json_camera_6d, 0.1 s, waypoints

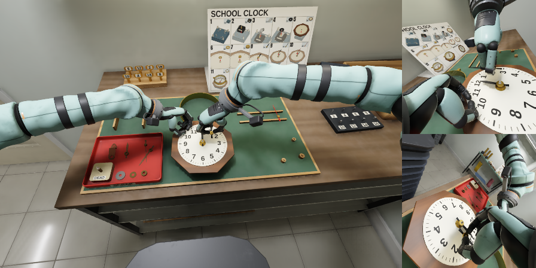R 29 -3 529, 6 55 83, -100 9 1, 2, tips 15 27 91, 16 47 91, 5 37 55. L -46 -5 565, 38 76 53, -64 62 -44, 0, tips 15 -31 90, 15 -48 91, 5 -37 62. Base. Head -5 46. Camera 520, 1 -58 -81
{"right": {"position": [0.029, -0.003, 0.529], "rotation": [0.072, 0.832, -0.551, -0.996, 0.093, 0.010], "gripper": 0.002, "thumb": [0.015, 0.027, 0.091], "index": [0.016, 0.047, 0.091], "middle": [0.005, 0.037, 0.055]}, "left": {"position": [-0.046, -0.005, 0.565], "rotation": [0.668, 0.174, -0.723, -0.642, 0.625, -0.444], "gripper": 0.000, "thumb": [0.015, -0.031, 0.090], "index": [0.015, -0.048, 0.091], "middle": [0.005, -0.037, 0.062]}, "base": [0.000, 0.000, 0.000], "head": [-0.086, 0.801]}

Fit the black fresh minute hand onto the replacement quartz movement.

{"right": {"position": [0.001, 0.014, 0.524], "rotation": [0.074, 0.831, -0.551, -0.996, 0.093, 0.006], "gripper": 0.000, "thumb": [0.015, 0.031, 0.089], "index": [0.016, 0.044, 0.090], "middle": [0.005, 0.037, 0.055]}, "left": {"position": [-0.046, -0.005, 0.565], "rotation": [0.668, 0.173, -0.723, -0.642, 0.625, -0.443], "gripper": 0.000, "thumb": [0.014, -0.031, 0.091], "index": [0.016, -0.048, 0.092], "middle": [0.005, -0.037, 0.063]}, "base": [0.000, 0.000, 0.000], "head": [-0.082, 0.801]}
